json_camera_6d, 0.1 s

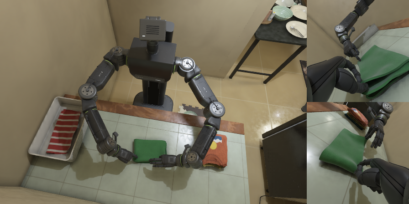R -149 314 979, -7 45 89, 94 34 -9, 0, tips 28 66 79, 24 92 102, 4 34 54, -9 31 50, -19 31 46. L 49 330 958, -36 41 84, 93 21 30, 37, tips 18 -23 106, 17 -33 90, 3 -113 99, -13 -108 94, -28 -97 79. Base. Camera 1909, 2 -46 -89
{"right": {"position": [-0.149, 0.314, 0.979], "rotation": [0.346, -0.828, 0.442, 0.935, 0.342, -0.092], "gripper": 0.000, "thumb": [0.028, 0.066, 0.079], "index": [0.024, 0.092, 0.102], "middle": [0.004, 0.034, 0.054], "ring": [-0.009, 0.031, 0.050], "little": [-0.019, 0.031, 0.046]}, "left": {"position": [0.049, 0.330, 0.958], "rotation": [0.052, -0.886, 0.460, 0.931, 0.209, 0.298], "gripper": 0.037, "thumb": [0.018, -0.023, 0.106], "index": [0.017, -0.033, 0.090], "middle": [0.003, -0.113, 0.099], "ring": [-0.013, -0.108, 0.094], "little": [-0.028, -0.097, 0.079]}, "base": [0.000, 0.000, 0.000]}

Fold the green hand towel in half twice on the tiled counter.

{"right": {"position": [-0.150, 0.314, 0.979], "rotation": [0.346, -0.828, 0.442, 0.935, 0.342, -0.092], "gripper": 0.000, "thumb": [0.027, 0.066, 0.079], "index": [0.024, 0.092, 0.102], "middle": [0.004, 0.034, 0.054], "ring": [-0.009, 0.031, 0.050], "little": [-0.019, 0.031, 0.046]}, "left": {"position": [0.048, 0.332, 0.962], "rotation": [0.058, -0.885, 0.461, 0.931, 0.215, 0.296], "gripper": 0.022, "thumb": [0.018, -0.029, 0.105], "index": [0.017, -0.028, 0.086], "middle": [0.004, -0.112, 0.099], "ring": [-0.013, -0.108, 0.094], "little": [-0.028, -0.097, 0.079]}, "base": [0.000, 0.000, 0.000]}
